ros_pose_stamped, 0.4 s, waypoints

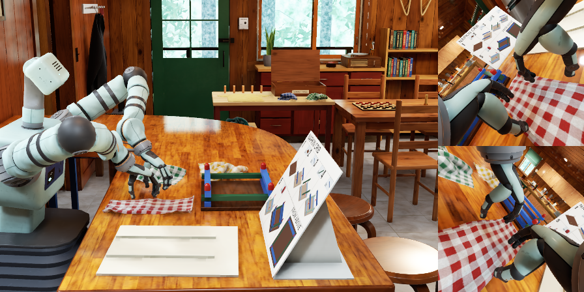R 414 -65 1059, 0 8 -100, 92 38 3, 51, tips 13 7 104, 18 71 105, 3 71 105. L 442 19 1060, 1 -8 -100, -93 36 -4, 52, tips 13 -7 104, 18 -72 105, 4 -72 105. Base. Camera 695 -1695 1626, -3 97 -24, 100 3 0
right_pose: {position: {x: 0.4144, y: -0.0650, z: 1.0589}, orientation: {x: -0.555, y: -0.831, z: -0.034, w: 0.021}}
right_gripper: {position: 0.0514}
right_thumb: {thumb_x: 0.0125, thumb_y: 0.0074, thumb_z: 0.1042}
right_index: {index_x: 0.0177, index_y: 0.0713, index_z: 0.1053}
right_middle: {middle_x: 0.0035, middle_y: 0.0715, middle_z: 0.1053}
left_pose: {position: {x: 0.4417, y: 0.0195, z: 1.0598}, orientation: {x: 0.564, y: -0.825, z: 0.037, w: 0.019}}
left_gripper: {position: 0.0518}
left_thumb: {thumb_x: 0.0127, thumb_y: -0.0071, thumb_z: 0.1042}
left_index: {index_x: 0.0175, index_y: -0.0716, index_z: 0.1052}
left_middle: {middle_x: 0.0035, middle_y: -0.0716, middle_z: 0.1053}
base: {forward: 0.0000, left: 0.0000, turn_left: 0.000}

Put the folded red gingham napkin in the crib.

right_pose: {position: {x: 0.4254, y: -0.0607, z: 1.0366}, orientation: {x: -0.614, y: -0.788, z: -0.039, w: 0.022}}
right_gripper: {position: 0.0517}
right_thumb: {thumb_x: 0.0126, thumb_y: 0.0076, thumb_z: 0.1042}
right_index: {index_x: 0.0176, index_y: 0.0715, index_z: 0.1053}
right_middle: {middle_x: 0.0035, middle_y: 0.0716, middle_z: 0.1053}
left_pose: {position: {x: 0.4273, y: 0.0244, z: 1.0373}, orientation: {x: 0.623, y: -0.781, z: 0.040, w: 0.020}}
left_gripper: {position: 0.0521}
left_thumb: {thumb_x: 0.0128, thumb_y: -0.0073, thumb_z: 0.1042}
left_index: {index_x: 0.0175, index_y: -0.0715, index_z: 0.1052}
left_middle: {middle_x: 0.0036, middle_y: -0.0718, middle_z: 0.1053}
base: {forward: 0.0002, left: -0.0002, turn_left: 0.000}
